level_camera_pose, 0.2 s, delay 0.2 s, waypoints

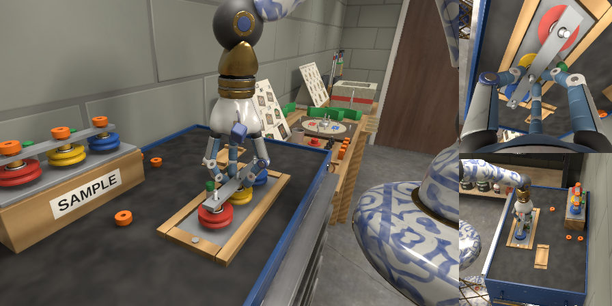R 12 238 426, 0 100 -1, -88 0 48, 25, tips 0 -26 147, 14 11 144, -14 11 144. Base. Camera 295, 0 41 91, 100 -1 0
R503559357500600499412500548025t500500500i500500500m500500500 B500500500

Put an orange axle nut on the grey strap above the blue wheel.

R503554357500600499412500548033i506502501m494502502
